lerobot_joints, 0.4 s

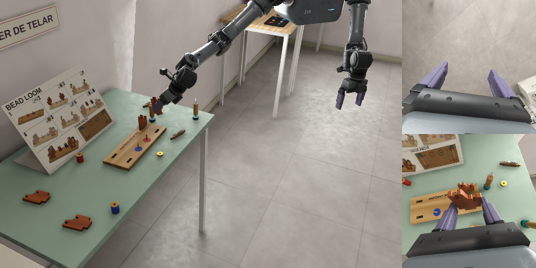R joints 4 50 34 59 -31 -95 -62, 242 -851 156, -46 -44 -77, -71 71 1, 56. L joints 29 -13 -41 80 27 -113 16, 489 -60 157, 0 0 -100, 0 100 0, 94. Torso joints 626. Base. Camera 1592 -1146 952, -77 28 -57, 33 94 1
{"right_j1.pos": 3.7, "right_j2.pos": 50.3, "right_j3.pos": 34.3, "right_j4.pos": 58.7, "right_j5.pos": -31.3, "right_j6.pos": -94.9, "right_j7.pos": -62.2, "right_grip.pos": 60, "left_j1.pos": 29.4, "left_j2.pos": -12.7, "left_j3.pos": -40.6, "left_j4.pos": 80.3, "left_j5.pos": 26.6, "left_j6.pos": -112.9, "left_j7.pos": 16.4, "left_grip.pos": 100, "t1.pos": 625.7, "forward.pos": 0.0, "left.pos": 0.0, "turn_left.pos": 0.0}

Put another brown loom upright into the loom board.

{"right_j1.pos": 5.1, "right_j2.pos": 54.5, "right_j3.pos": 7.9, "right_j4.pos": 46.8, "right_j5.pos": -20.9, "right_j6.pos": -82.8, "right_j7.pos": -56.0, "right_grip.pos": 49, "left_j1.pos": 29.4, "left_j2.pos": -12.7, "left_j3.pos": -40.6, "left_j4.pos": 80.3, "left_j5.pos": 26.6, "left_j6.pos": -112.9, "left_j7.pos": 16.5, "left_grip.pos": 100, "t1.pos": 625.7, "forward.pos": 0.1, "left.pos": 0.0, "turn_left.pos": 0.0}
